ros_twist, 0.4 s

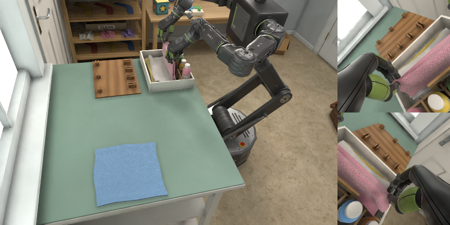R 471 -103 946, 1 0 -100, 98 18 1, 0, tips 16 42 122, 23 59 125, 5 55 124, -10 43 56, -22 42 51. L 472 105 947, 1 1 -100, -99 16 0, 2, tips 17 -42 122, 24 -59 125, 6 -59 125, -10 -43 56, -22 -42 51. Base. Camera 803 1179 1682, -21 -68 -70, -97 23 7

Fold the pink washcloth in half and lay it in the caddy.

right_twist: {linear: {x: 0.036, y: 0.000, z: -0.025}, angular: {x: 0.00, y: 0.00, z: 0.00}}
right_gripper: {position: 0.000}
right_thumb: {thumb_x: 0.000, thumb_y: 0.000, thumb_z: 0.000}
right_index: {index_x: 0.000, index_y: 0.000, index_z: 0.000}
right_middle: {middle_x: 0.000, middle_y: 0.000, middle_z: 0.000}
right_ring: {ring_x: 0.000, ring_y: 0.000, ring_z: 0.000}
right_little: {little_x: 0.000, little_y: 0.000, little_z: 0.000}
left_twist: {linear: {x: 0.038, y: 0.001, z: -0.025}, angular: {x: 0.00, y: 0.00, z: 0.00}}
left_gripper: {position: 0.000}
left_thumb: {thumb_x: 0.000, thumb_y: 0.000, thumb_z: 0.000}
left_index: {index_x: 0.000, index_y: 0.000, index_z: 0.000}
left_middle: {middle_x: 0.000, middle_y: 0.000, middle_z: 0.000}
left_ring: {ring_x: 0.000, ring_y: 0.000, ring_z: 0.000}
left_little: {little_x: 0.000, little_y: 0.000, little_z: 0.000}
cmd_vel: {linear: {x: 0.000, y: 0.000}, angular: {z: 0.000}}
